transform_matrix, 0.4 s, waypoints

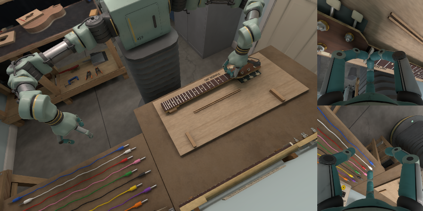R 420 -483 165, 0 0 -100, -36 93 0, 80, tips 0 -48 147, 42 24 147, -42 24 147. L 410 336 53, 0 -12 -99, 86 -51 6, 4, tips 0 9 132, 12 -7 132, -7 -3 132. Base. Camera 825 -177 739, -53 9 -84, 41 90 -16
right matrix: -0.933 -0.360 0.004 0.420 -0.360 0.933 0.001 -0.483 -0.004 -0.001 -1.000 0.165; gripper: 0.080; thumb: 0.000 -0.048 0.147; index: 0.042 0.024 0.147; middle: -0.042 0.024 0.147
left matrix: 0.513 0.859 0.004 0.410 0.853 -0.509 -0.116 0.336 -0.097 0.063 -0.993 0.053; gripper: 0.004; thumb: 0.000 0.009 0.132; index: 0.012 -0.007 0.132; middle: -0.007 -0.003 0.132
base: 0.000 0.000 0.000

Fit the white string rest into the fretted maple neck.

right matrix: -0.933 -0.360 0.004 0.420 -0.360 0.933 0.000 -0.483 -0.004 -0.002 -1.000 0.165
left matrix: 0.513 0.858 0.006 0.409 0.854 -0.510 -0.107 0.332 -0.089 0.061 -0.994 0.050; gripper: 0.000; thumb: 0.000 0.006 0.130; index: 0.007 -0.003 0.130; middle: -0.004 -0.002 0.130
